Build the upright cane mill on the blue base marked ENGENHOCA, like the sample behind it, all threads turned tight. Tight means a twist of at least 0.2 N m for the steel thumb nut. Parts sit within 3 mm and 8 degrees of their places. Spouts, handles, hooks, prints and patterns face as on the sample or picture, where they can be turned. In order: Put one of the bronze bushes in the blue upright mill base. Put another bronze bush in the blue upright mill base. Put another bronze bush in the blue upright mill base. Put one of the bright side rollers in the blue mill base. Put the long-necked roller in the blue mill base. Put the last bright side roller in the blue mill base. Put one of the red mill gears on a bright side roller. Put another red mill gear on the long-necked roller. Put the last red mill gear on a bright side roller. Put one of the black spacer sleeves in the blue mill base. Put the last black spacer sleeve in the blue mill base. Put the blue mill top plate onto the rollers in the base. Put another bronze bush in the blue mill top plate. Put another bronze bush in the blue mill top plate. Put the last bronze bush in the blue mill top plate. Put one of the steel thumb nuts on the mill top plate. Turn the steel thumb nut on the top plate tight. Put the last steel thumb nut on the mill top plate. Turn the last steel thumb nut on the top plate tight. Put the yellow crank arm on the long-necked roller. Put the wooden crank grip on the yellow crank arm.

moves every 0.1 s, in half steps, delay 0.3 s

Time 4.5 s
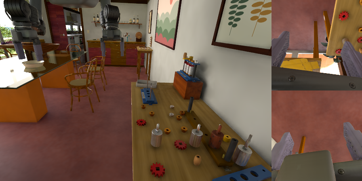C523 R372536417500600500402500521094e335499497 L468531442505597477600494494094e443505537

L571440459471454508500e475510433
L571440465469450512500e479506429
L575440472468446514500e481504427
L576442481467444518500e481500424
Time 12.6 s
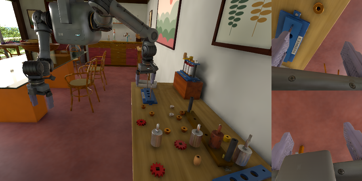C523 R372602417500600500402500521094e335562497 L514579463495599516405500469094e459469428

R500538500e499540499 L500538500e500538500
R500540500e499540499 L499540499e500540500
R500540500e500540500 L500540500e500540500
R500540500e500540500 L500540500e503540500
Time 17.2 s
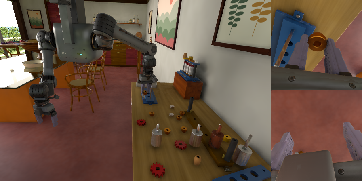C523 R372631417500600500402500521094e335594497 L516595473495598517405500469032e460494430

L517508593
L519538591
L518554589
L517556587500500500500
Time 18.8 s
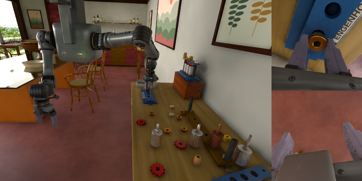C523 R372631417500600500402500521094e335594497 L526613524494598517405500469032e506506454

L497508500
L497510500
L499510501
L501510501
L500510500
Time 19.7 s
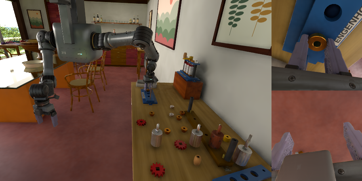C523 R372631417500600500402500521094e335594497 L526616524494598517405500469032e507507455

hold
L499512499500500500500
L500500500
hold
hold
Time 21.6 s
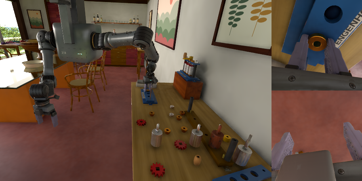C523 R372631417500600500402500521094e335594497 L526617524494598517405500469032e507507455

hold
hold
hold
L500502500
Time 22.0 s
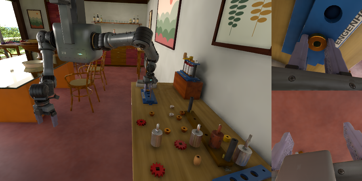C523 R372631417500600500402500521094e335595497 L526617524495598517405500469032e507507455

L500506500
L500510500
L500514500
L500520500
L500524500
L499528499
L496500502
L499500501
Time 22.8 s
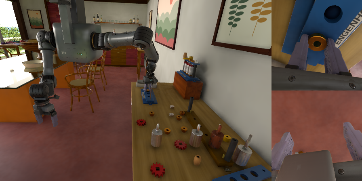C523 R372631417500600500402500521094e335594497 L526617524494598517405500469032e507507455

hold
L500502500
hold
hold
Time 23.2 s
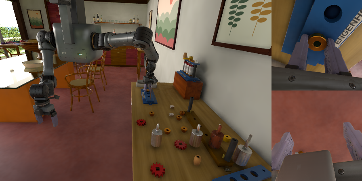C523 R372631417500600500402500521094e335595497 L526617524495598517405500469032e507507455

hold
hold
L500502500500500500511
hold
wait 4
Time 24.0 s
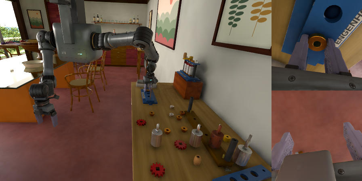C523 R372631417500600500402500521094e335594497 L526617524494598517405500469032e507507455

hold
hold
L502498504497500497500
L500494506494500497500
L497490509491500497500
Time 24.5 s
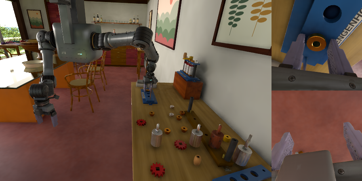C523 R372631417500600500402500521094e335594497 L525617524494598517405500469043e507507455

L497490509491500497500
L499490507491500497500
L497492506493500499500
L497494509
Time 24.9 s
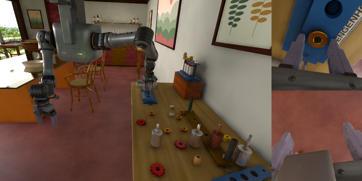C523 R372631417500600500402500521094e335594497 L525615526496599512405500469043e509507457

hold
hold
L499496510500498497474
hold
hold
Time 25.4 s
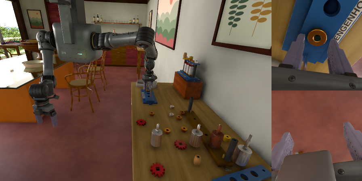C523 R372631417500600500402500521094e335594497 L525614525497600508405499470043e511507459

hold
hold
hold
hold
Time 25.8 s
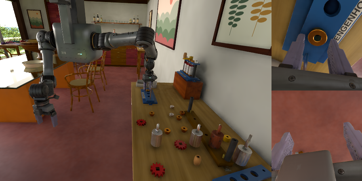C523 R372631417500600500402500521094e335594497 L525614525497600508405500470043e510507459

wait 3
L498500511
L498504511
L496508510
L497512509
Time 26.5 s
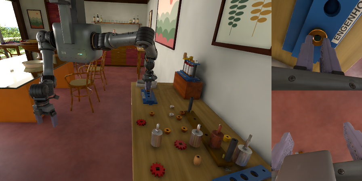C523 R372631417500600500402500521094e335594497 L525614525497600508405500470017e510507459

L497514509497500500500
L496516510
L495520509
L495526509
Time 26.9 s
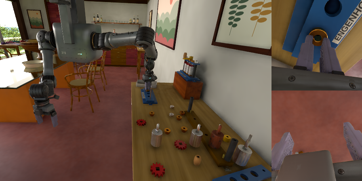C523 R372631417500600500402500521094e335594497 L525615526498600509405501469017e510507459

L495530509
L495502506500500500500
hold
hold
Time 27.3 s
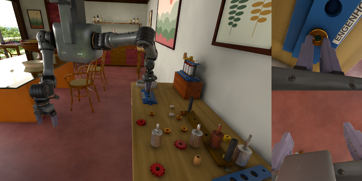C523 R372631416500600500402500521094e335594497 L525615526497600509405500470017e511507459

hold
hold
hold
L499504507497498500500
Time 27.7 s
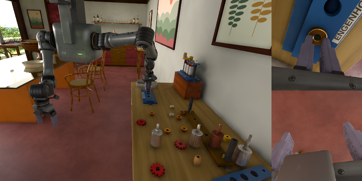C523 R372631417500600500402500521094e335595497 L525615526497599510405500470017e510507458

L497506509496498499500
L497510509
L497514509
L497518509
L497522509
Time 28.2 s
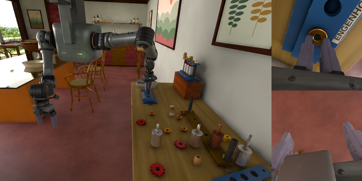C523 R372631416500600500402500521094e335594497 L525615526497599510405500470017e510507458

L497526509
L497530509
L497534509
L496502507500500500500
hold
L499504507499498499500
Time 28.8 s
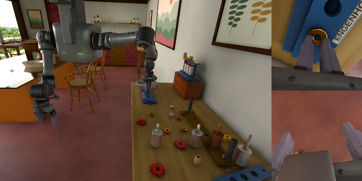C523 R372631416500600500402500521094e335594497 L525615526497599510405500470017e510507459

hold
hold
L497502506
L497500506
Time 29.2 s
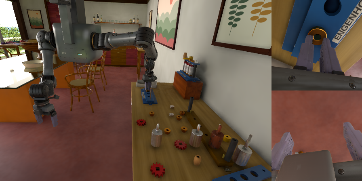C523 R372631417500600500402500521094e335595497 L525615526497599510405500470017e510507458

L500492503500498500500
L501478499503498503500
L501462493501498501500
L501448476
L500436453496500499500
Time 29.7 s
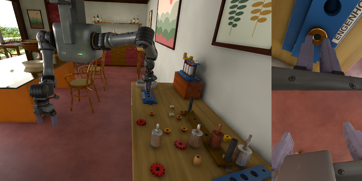C523 R372631417500600500402500521094e335594497 L525614526497599511405500470017e510507458

L501432435496500499535
L502434428
L502436425497500500500
L500436424496500499500
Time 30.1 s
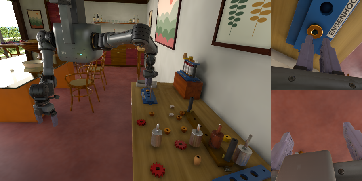C523 R372631417500600500402500521094e335594497 L525603521497599510405500469017e503503451

L502440422496500499500e430446475
L501448416494500500500e432434488
L503466409e436450489
L504492405496500499500
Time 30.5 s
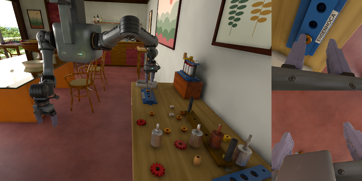C523 R372631417500600500402500521094e335594497 L526588504498600508405500469046e487494441

L502518404496500499500
L501538408496500499500
L501548414496500499500
L503552415496500499500
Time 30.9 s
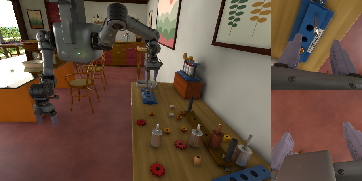C523 R372631417500600500402500521094e335594497 L526580484498600505405500469052e473484438

L501554414494500497500
L503554415494500497500
L502556419496500499500
L502560425496500499500
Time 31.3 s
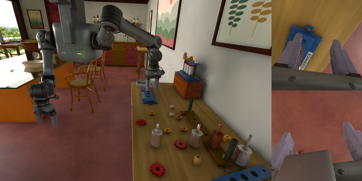C523 R372631417500600500402500521094e335594497 L527590464499600502405499469052e467488434

L501558441
L500550467
L501536487499500499500
L501518496
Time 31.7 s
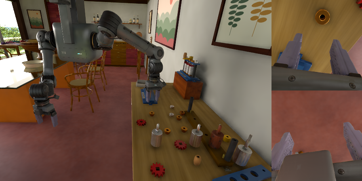C523 R372631417500600500402500521094e335594497 L527603446500600499405500469052e466494432

hold
hold
L500518500
L500536500
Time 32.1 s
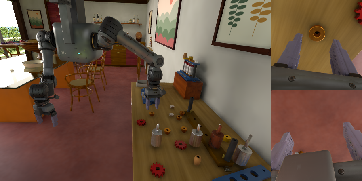C523 R372631417500600500402500521094e335594497 L527611441500600498405500469052e467499430

L500538500
L500532500e514512502
L501518499e507506501
hold
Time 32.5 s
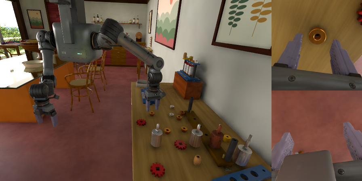C523 R372631417500600500402500521094e335594497 L527615441500600498405500469052e468502430

hold
hold
L500500500500500500469
hold
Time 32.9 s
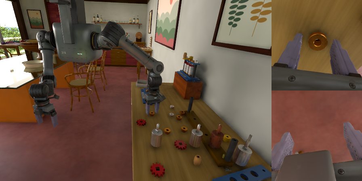C523 R372631417500600500402500521094e335594497 L527620441500600498405500469052e470504430

hold
hold
hold
hold
hold
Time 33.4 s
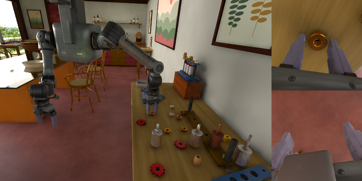C523 R372631417500600500402500521094e335594497 L527619441500600498405500469035e470504430

hold
L500476506
L500450514
L500432533
L500424555
L499422568
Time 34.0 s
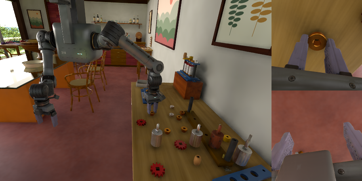C523 R372631417500600500402500521094e335594497 L527617441501600498405500469032e469503430

L498426575
L498428575
L498428575
L498428575e511460521
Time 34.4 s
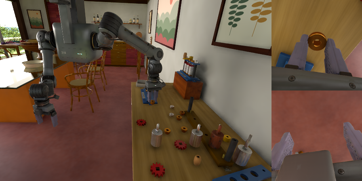C523 R372631417500600500402500521094e335594497 L527601452501600498405500469032e467493432

L500430576
L500440582
L500454591
L499486595
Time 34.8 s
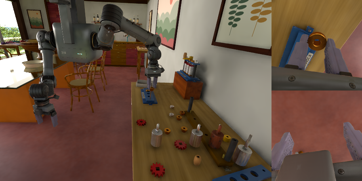C523 R372631417500600500402500521094e335594497 L527585469501600498405500469032e468485436

L500520593
L500552582
L499574568
L501584561
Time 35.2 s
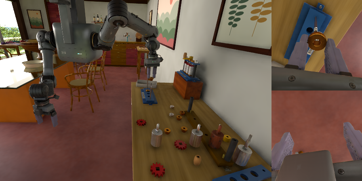C523 R372631417500600500402500521094e335594497 L527576489501600498405500469032e477481441

L500586555
L499586545
L500584530
L500566514
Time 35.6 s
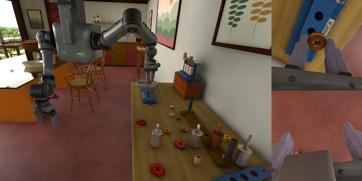C523 R372631417500600500402500521094e335594497 L526590505500600498405499469032e494489449

L502546504
L500524500
hold
hold
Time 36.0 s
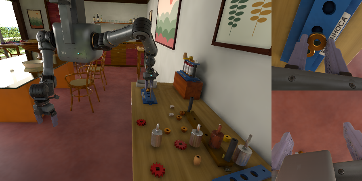C523 R372631417500600500402500521094e335594497 L526608512500600498405499469032e506497456

hold
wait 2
L501502496
L503506494
L503508494
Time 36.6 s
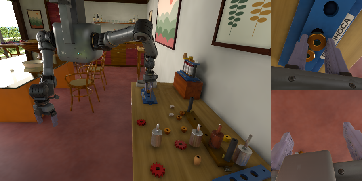C523 R372631417500600500402500521094e335594497 L526612512500600498405500469032e507498457

L501510499
L500510500
L500510500
L500512500
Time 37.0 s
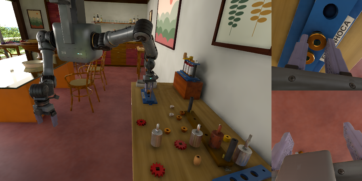C523 R372631417500600500402500521094e335594497 L527613511500600498405500469032e507498457

L500512500
L500512500
L500514500
L500512500
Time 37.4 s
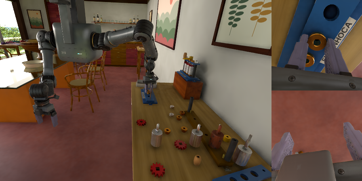C523 R372631417500600500402500521094e335594497 L527615511500600498405500469032e508499458

hold
hold
L500504500
L500502500500500500510
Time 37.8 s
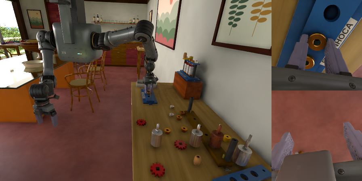C523 R372631417500600500402500521094e335594497 L527616511500600498405500469032e508500458

hold
L500500500
hold
hold
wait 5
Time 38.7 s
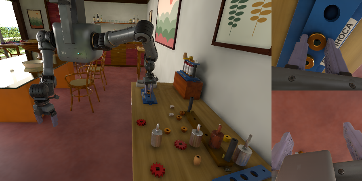C523 R372631417500600500402500521094e335594497 L527616511500600498405500469035e508500458

L503474497500500500509
L505446491
L512424476
L520410461e448452468
L524406454
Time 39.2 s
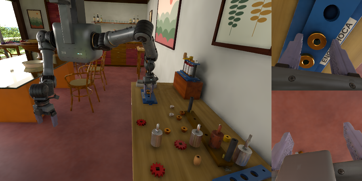C523 R372631417500600500402500521094e335594497 L527614511500600498405500469051e507499457

L527408451
L532414445
L536428435
L543460422
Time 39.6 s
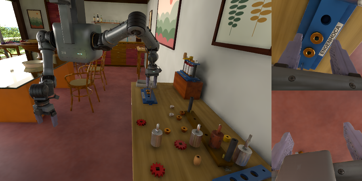C523 R372631417500600500402500521094e335594497 L531595504501600498405500469051e496489450

L548496411
L548522408
L547534409
L548540411
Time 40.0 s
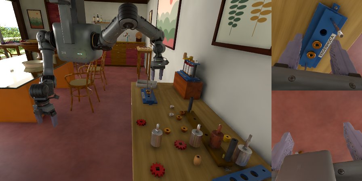C523 R372631417500600500402500521094e335594497 L539580489500600498405500469051e486482446

L548542411
L548542414
L548542414
L547544412
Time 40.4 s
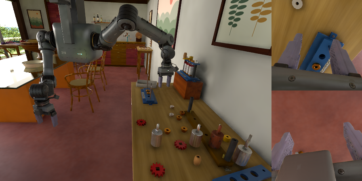C523 R372631417500600500402500521094e335594497 L549586469500600498405499469051e487485445

L547544412
L545548416
L541552426
L528552452
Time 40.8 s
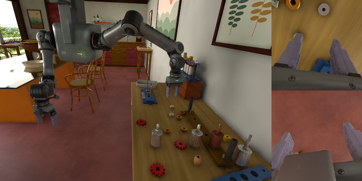C523 R372631417500600500402500521094e335594497 L560596449500600498405499469051e493491447

L512548478
L504532496
hold
hold
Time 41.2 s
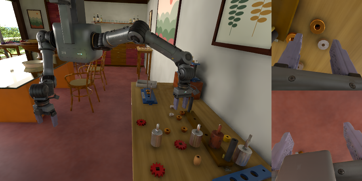C523 R372631417500600500402500521094e335594497 L568607433500600498405499469051e502502450

hold
L500520500
L500538500
L500540500
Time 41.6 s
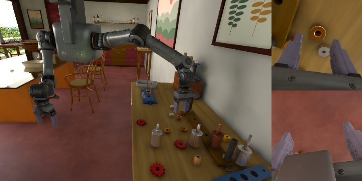C523 R372631417500600500402500521094e335594497 L569611433500600498405500469051e503505451

L500530497
L501516499
L500506500
hold
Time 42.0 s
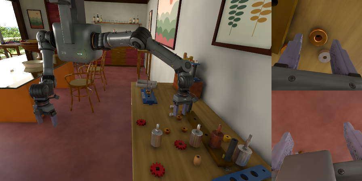C523 R372631417500600500402500521094e335594497 L569617433500600498405500469051e504509451

hold
L500500500500500500469
hold
hold
